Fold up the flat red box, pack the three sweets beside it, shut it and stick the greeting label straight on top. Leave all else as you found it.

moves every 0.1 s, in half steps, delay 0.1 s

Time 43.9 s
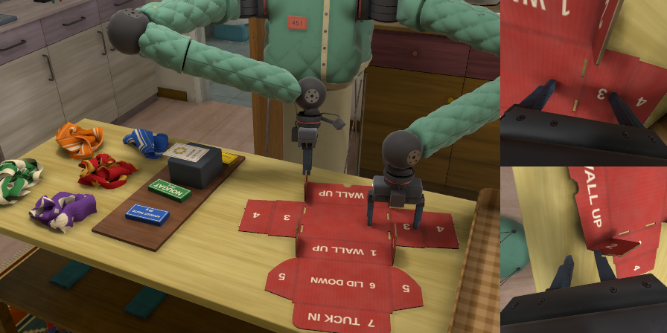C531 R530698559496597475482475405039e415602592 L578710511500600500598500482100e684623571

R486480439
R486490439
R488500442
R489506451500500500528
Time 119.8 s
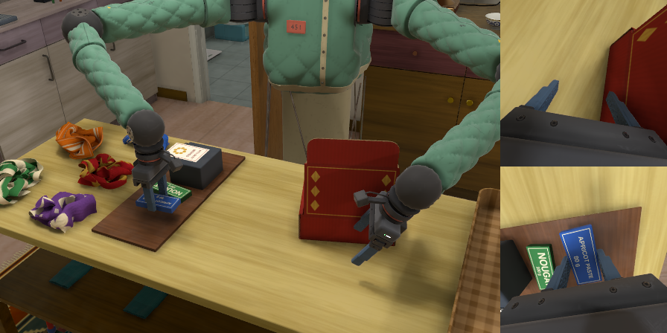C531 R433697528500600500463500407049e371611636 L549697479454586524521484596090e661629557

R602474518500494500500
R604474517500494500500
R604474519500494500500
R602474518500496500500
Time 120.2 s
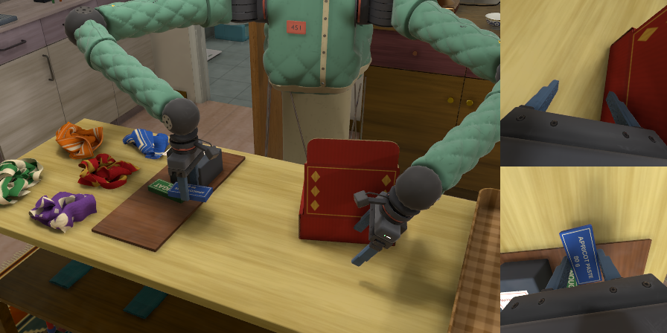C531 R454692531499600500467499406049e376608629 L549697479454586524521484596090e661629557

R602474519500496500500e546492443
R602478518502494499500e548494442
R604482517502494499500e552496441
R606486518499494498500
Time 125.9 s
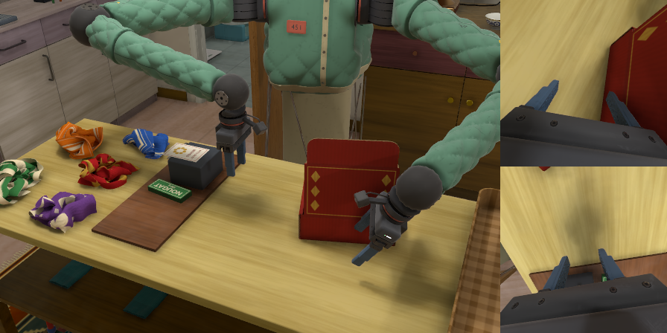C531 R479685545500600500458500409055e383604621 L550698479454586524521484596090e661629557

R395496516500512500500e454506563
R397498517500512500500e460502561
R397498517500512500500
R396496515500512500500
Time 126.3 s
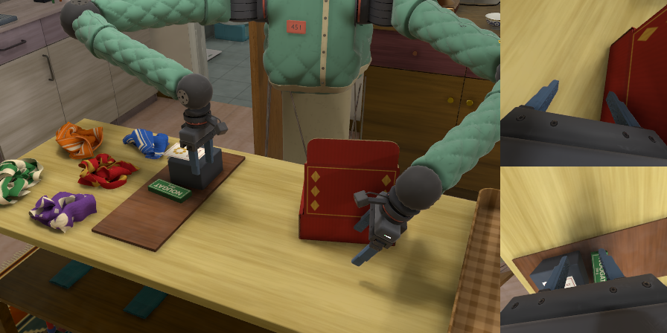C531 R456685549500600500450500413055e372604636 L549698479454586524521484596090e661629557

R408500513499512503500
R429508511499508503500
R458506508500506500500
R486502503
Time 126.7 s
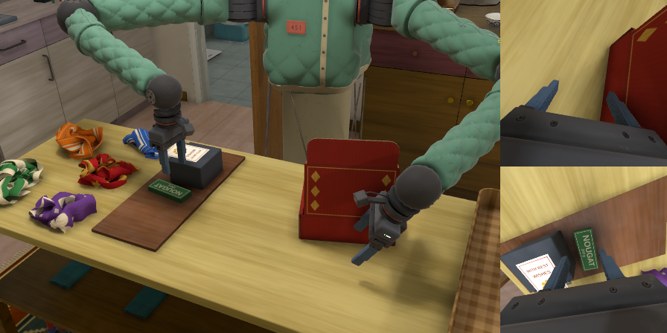C531 R438686551500600500444500417055e364606650 L549697479454586524521484596090e661629557

hold
hold
hold
hold
R495522504e507504484 Le480502493
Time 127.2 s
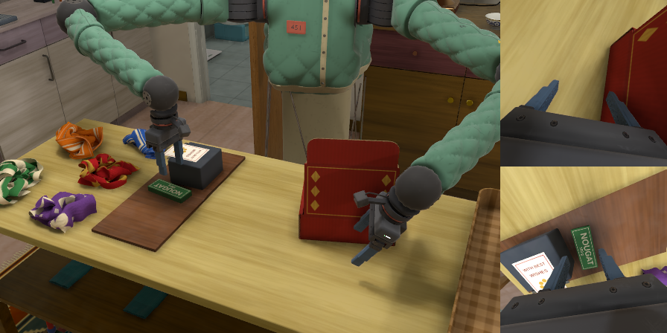C531 R438686551500600500443500418055e363607652 L549697479454586524521484596090e661629557

R491552506
R493572505
R497580503
R500566500
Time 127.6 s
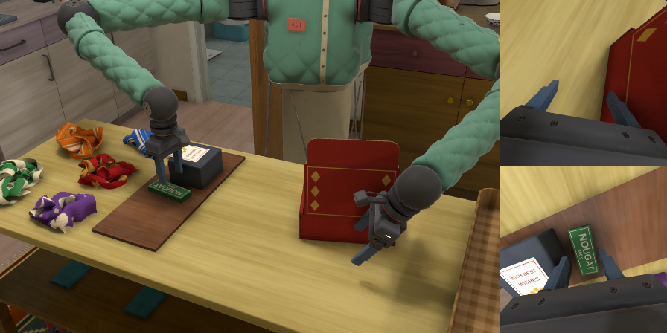C531 R436696552500600500443500418055e363610651 L549697479454586524521484596090e660628557

R501544502
R501520504
hold
hold
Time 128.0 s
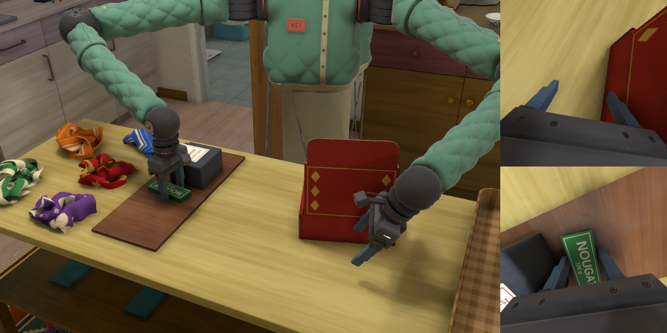C531 R436707552500600500443500418055e364614650 L549697479454586524521484596090e660628557

R503496501501500502497
R503498501501500502496
hold
R501496502
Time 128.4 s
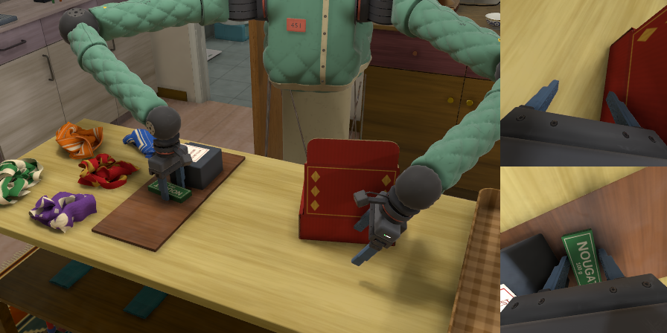C531 R436707552499600500443500418053e364614649 L549697479454586524521484596090e660628557

R501496502500500500497
R501496502
R501496502500500500497
hold
hold
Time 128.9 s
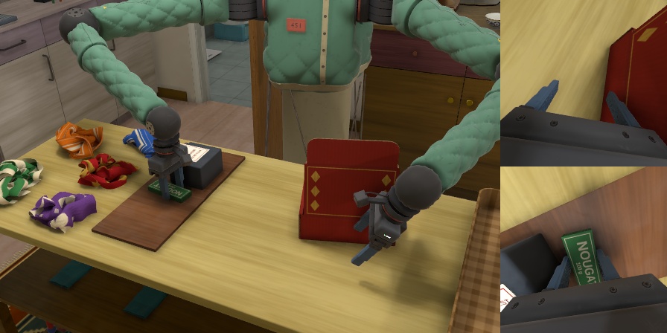C531 R436707552499600500443500418046e364614649 L549697479454586524521484596090e660628557

hold
R503470501e503488490
R503442501497500499500e501478497
R503412501e499470503 Le482504492
R507402501500498500500e500470500
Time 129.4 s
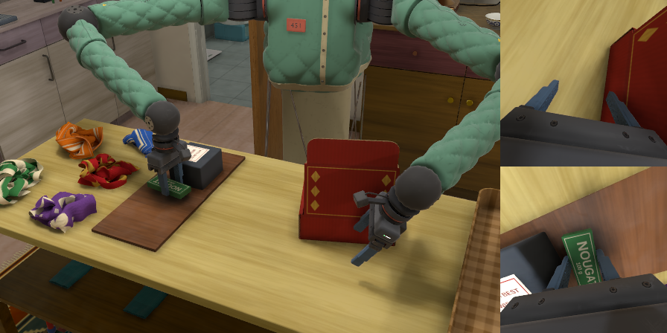C531 R436701552500600500443500418046e364611651 L549697479454586524521484596090e660628557

R532418498500496500500e511476478
R560446493500494500500e524484452
R586474489501490502500e536492429 Le483518496
R602488485501488502500e546494415
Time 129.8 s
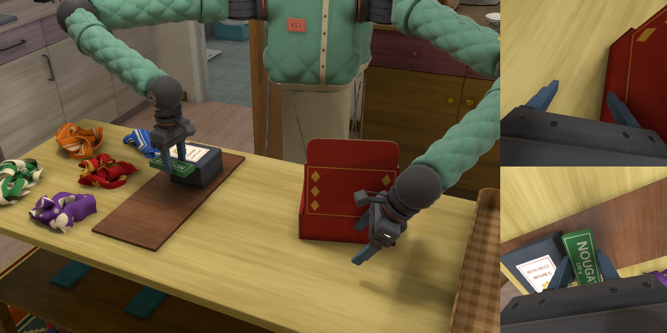C531 R442686551500600499445499416046e365606649 L549697479454586524521484596090e660627557

R608498485500488500500e549504414
R609496487500488500500e552506415
R608496489500486500500e557502415
R607496487500486500500e561504415
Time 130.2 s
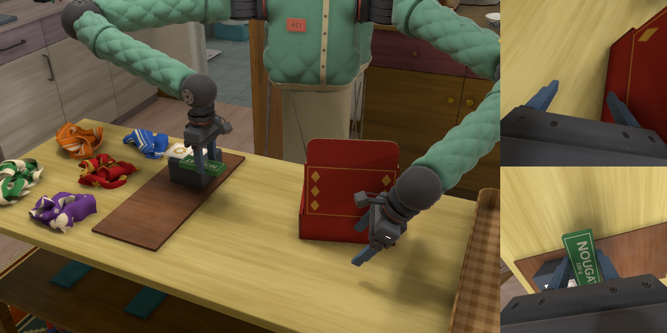C531 R465685547500600499453499412046e374604633 L549697478454586524521484596090e660628557

R608496485500488500500e565506416
R611498486500488500500e572508415
R611498486499488498500e577508418
R606496486499488498500e577506424
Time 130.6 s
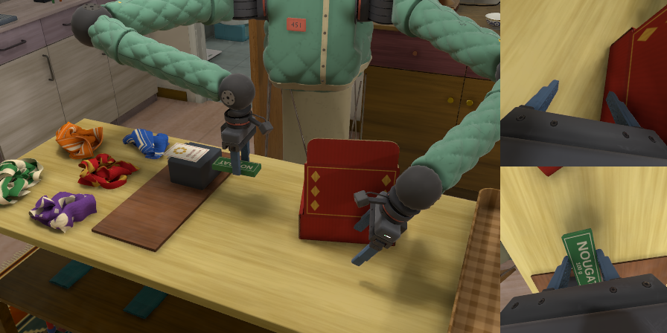C531 R488684544499600500462499408046e387604616 L550697479454586524521484596090e660628557

R608496485499486498500
R604498486500486500500
R607498483500488500500
R604498480500488500500e589510437
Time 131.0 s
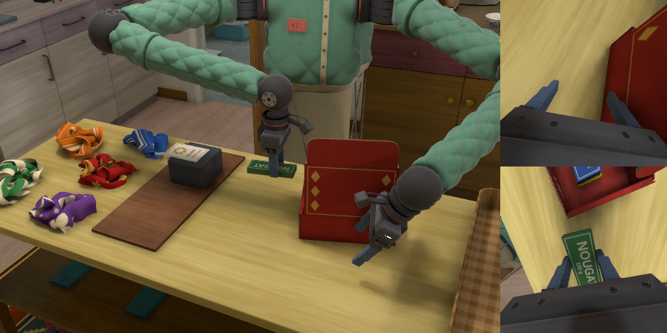C531 R511685540500600500471500404046e403604601 L550697479454585524521484596090e661628558

R603500478499488498500e594512439
R602500474499488498500e596516443
R596500466497490499500
R589506458498492501500
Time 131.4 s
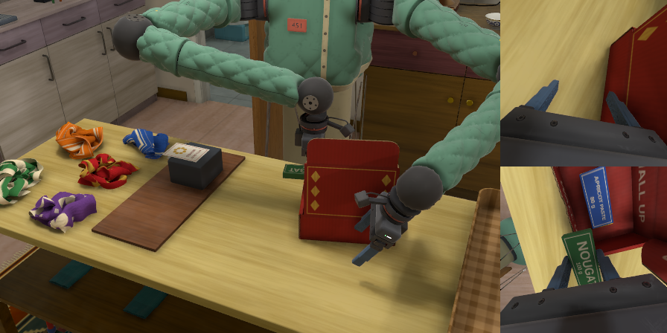C531 R534685535500600500480500402046e421605588 L550697478454585524521484596090e660628557

R573514445500494500500
R555526439
R532548455
R512564480
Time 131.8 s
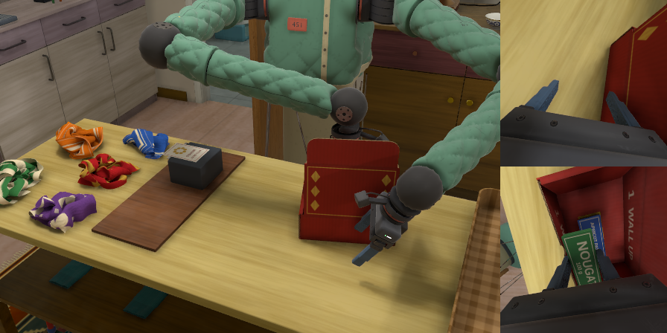C531 R550689523500600501484500401046e439609580 L550698478454585524521484596090e660628557

R500560496
R498538501
R499516503
hold
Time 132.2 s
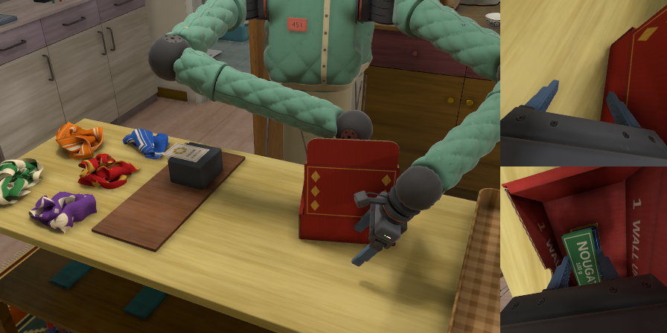C531 R552701520500600500484500401046e443616578 L550697479454586524521484596090e660628557

hold
hold
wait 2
R496498501
R494498502
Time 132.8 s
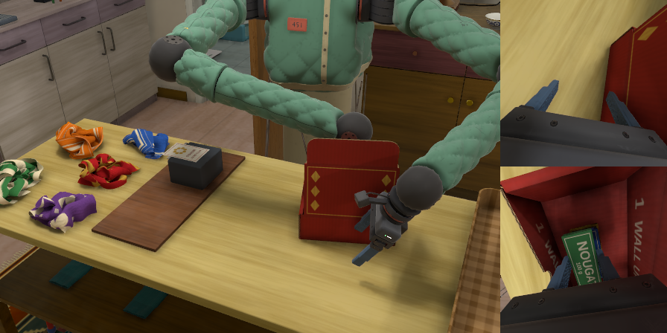C531 R552701520500600500484500401046e443616578 L550697479454585524521484596090e660628557

hold
hold
hold
R499498503499500498513
hold
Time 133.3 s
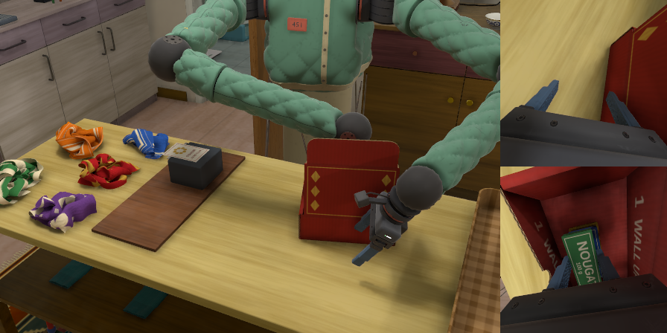C531 R551702520500600500484500401046e442616578 L550697479454585524521484596090e660628557

hold
hold
hold
hold
R499478503 L500496506500498500500
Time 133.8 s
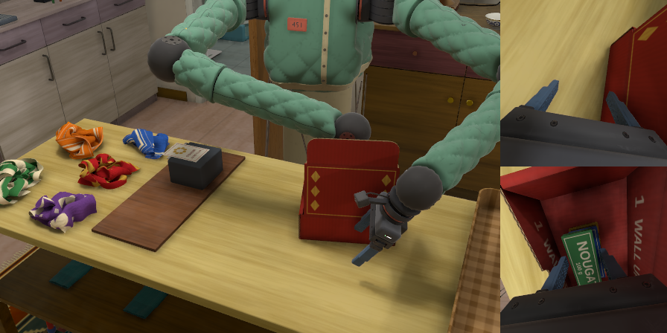C531 R551702520500600500484500401059e442616579 L550698479454585524521484596090e660628557

R499446503 L501494513
R500414500500500500494e507460497 L500492517e489510494
R500398496 L501492519501500502500e495510498
R503390490500500500493 L501494514
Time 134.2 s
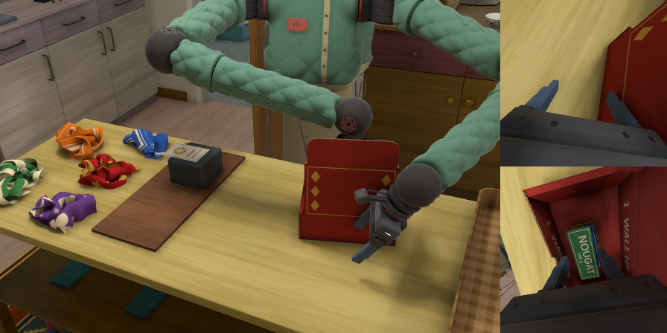C531 R551689520500600500484500401053e441611579 L550697481454585524520484597090e662628558

R502390488503500501500 L501496508500500500500
R503388486503500501493
R502386484502500499500
R503388486502500499493
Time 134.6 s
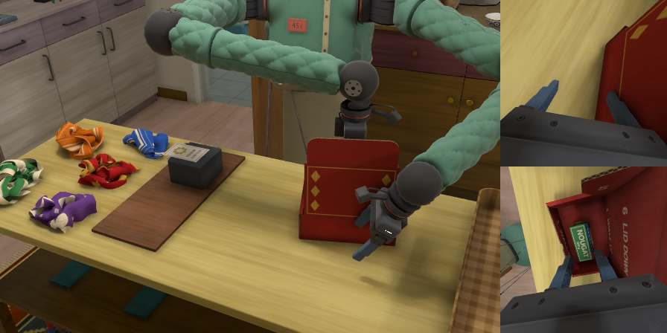C531 R552666517500600501484501401042e442599579 L550697482454585525520483596090e663628559

R503390486
R502394478502500499493
R499404460
R494426442
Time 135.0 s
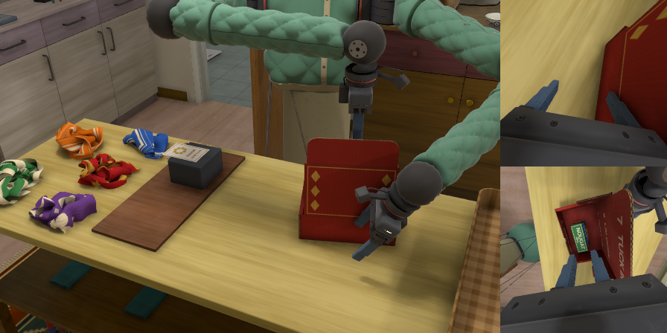C531 R553644512501600502484503401028e445589580 L550697482453585524520483596090e663628559

R492454426e557490486
R490490433e553508483
R490526454
R494546479498500501493
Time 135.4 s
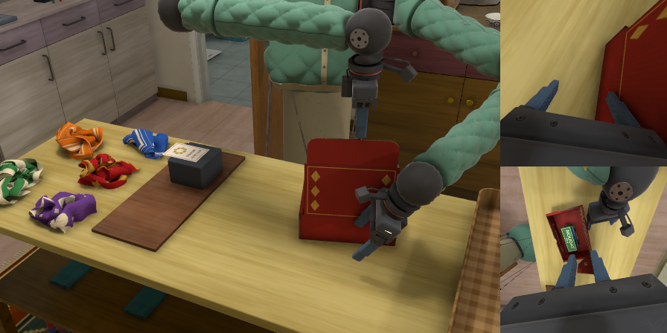C531 R551637497501600503484503401028e453584578 L550697482453585525520483596090e663628559

R496540495
R499526509480500504500 L499494503
R500514522444500510493
R501504530419500513500
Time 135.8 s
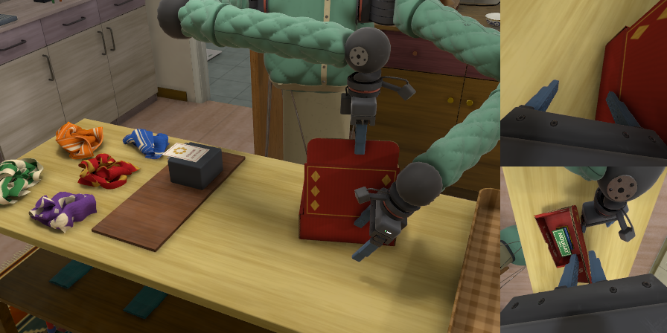C531 R551646496498600492483492402013e452588578 L550697482454585525520483596090e663627559

R503504529415500513495
R503510525418500511500
R503518518417500514497e522456506
R501526514417500514500e571424504
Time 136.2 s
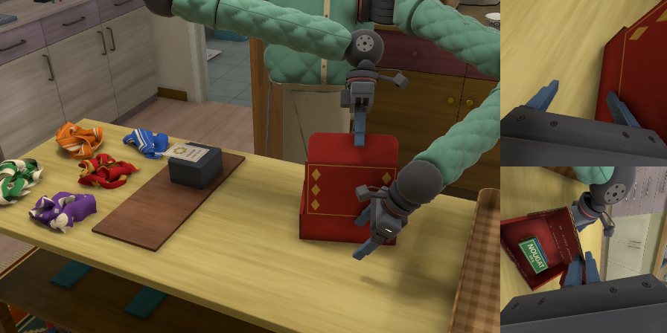C531 R552647502489576436487435425004e444576583 L550696482453585524520484597090e664627559

R503520514422500514497e594430497
R500510511452500508500e565476491
R497502503490500502522e521502494
R494488496535502495500e472518500
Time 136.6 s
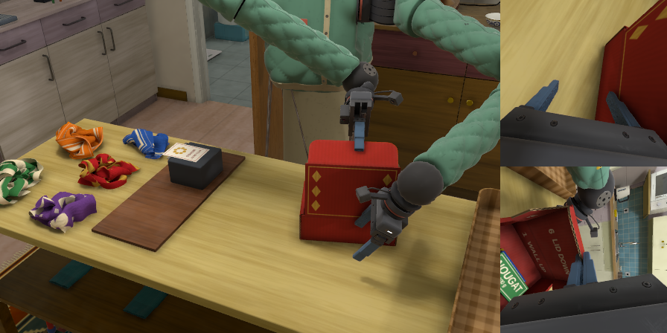C531 R553651504485541410493409460002e457562584 L551697482453585524520484597090e663628559

R494476496565502491540e436554497
R496470500571500489527e444558494
R499466507561502486526
R506452519551512482500
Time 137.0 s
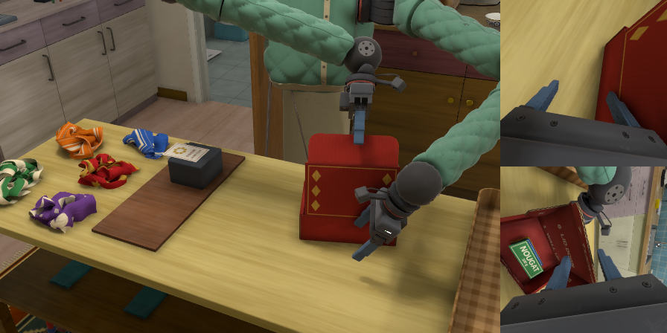C531 R552647503489575435487434426061e447568585 L550697482454585525521483596090e663628559

R506444521548522479510
R499450496551530477500
R491466467552534479500
R487486447547530483500
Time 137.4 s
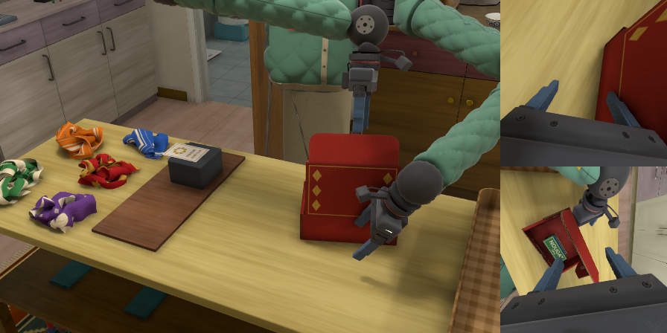C531 R552637504494595468465468412078e446570585 L551697482453585524520484597090e664628559

R489496446538522487500
R493498466522514491500
hold
R498492505498500501500
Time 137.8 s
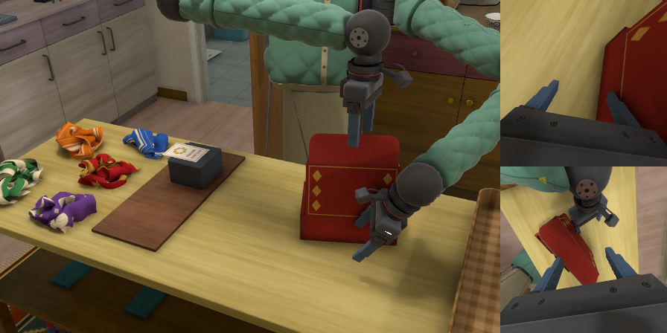C531 R551637494499600492451493413078e452578580 L550697482454585525520483596090e663628559

R498494505
hold
hold
R499500498 L498498501
